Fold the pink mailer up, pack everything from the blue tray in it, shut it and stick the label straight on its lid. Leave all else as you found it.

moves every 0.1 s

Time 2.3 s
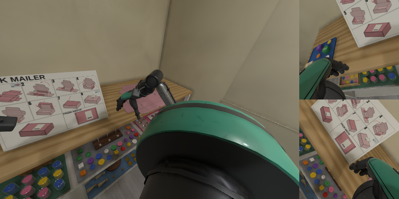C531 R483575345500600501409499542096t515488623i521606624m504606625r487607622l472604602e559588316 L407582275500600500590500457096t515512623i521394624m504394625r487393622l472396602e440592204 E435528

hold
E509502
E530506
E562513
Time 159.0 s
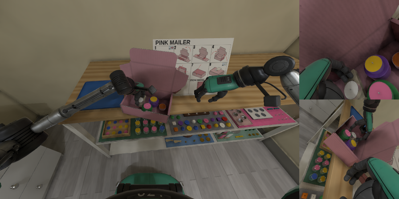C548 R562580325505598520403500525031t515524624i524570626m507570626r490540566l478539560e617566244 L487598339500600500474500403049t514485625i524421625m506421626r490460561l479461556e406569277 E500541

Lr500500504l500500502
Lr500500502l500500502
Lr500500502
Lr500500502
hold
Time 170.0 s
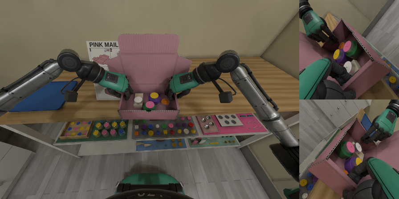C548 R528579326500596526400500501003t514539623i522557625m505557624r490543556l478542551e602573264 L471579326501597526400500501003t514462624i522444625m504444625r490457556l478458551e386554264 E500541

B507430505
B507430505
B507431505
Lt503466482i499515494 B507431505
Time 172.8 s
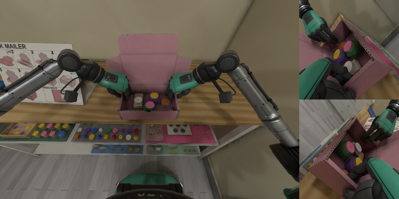C548 R528579326500596526400500501003t514539623i521557625m507557624r490543556l478542551e602573264 L471579326501597526400500501003t515462624i525444625m505444625r490457556l478458551e386554264 E500541

R503504508 L503504508
R504509517 L505509517
R506511524 L506511524
R507511527 L507511528t503465482
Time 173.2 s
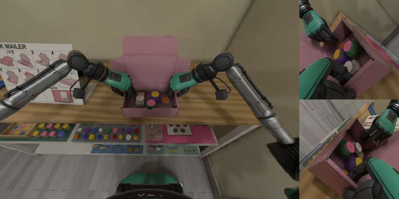C548 R530582332500597526400500501003t514539623i521557625m507557624r490543556l478542551e601573266 L473583333500597526400500501003t515462624i525444625m505444625r490457556l478458551e390556269 E500541

R508511529 L509511530
R509511530 L509510531
R508510530 L509510530
R507510528 L508510529
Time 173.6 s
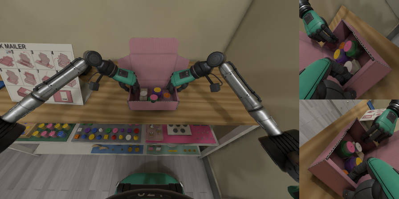C548 R534587346500597526400500501003t514539623i521557625m507557624r490543556l478542551e597572271 L477588346500597525400500501003t515462624i525444625m505444625r490457556l478458551e398559277 E500541

R506511524 L507511525i495515493m499520488
R505511519 L506511520
R503509510 L503509511
R501508502 L501508503
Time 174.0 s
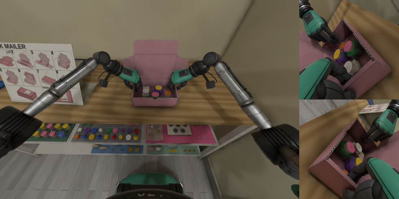C548 R536592354500597526400499501003t514539623i521557625m507557624r490543556l478542551e593572274 L479593355500597525400500501003t515462624i522444625m507444625r490457556l478458551e405561281 E500541

R499507499 L500507499
R499506499t502526488i499486494m498487493 L500505499t503473488i499512495m498515492
Rt500509497i500495499m499495498 L500503500t501490497i500504499m499505498
Rt500499500i500501500m501500500 Lt500501500i500499500m501500500
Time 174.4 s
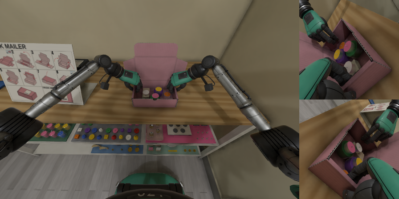C548 R536595354500596526400499501004t514538624i522557625m506557624r490543556l478542551e593573273 L479596355500597526400500501004t514463624i523444625m503444625r490457556l478458551e405562281 E500541

Rt500499500i499501500m501501500 Lt501501500i499498500m503499500
Rt500499500i499502500m501502500 Lt500501500i499498500m501498500
Rt500499500i500502500m500503500 Lt500501500i500497500m501498500
Rt500494500i500506500m500506500r500499501l500499501 Lt500505499i500494500m501494499r500501501l500501501
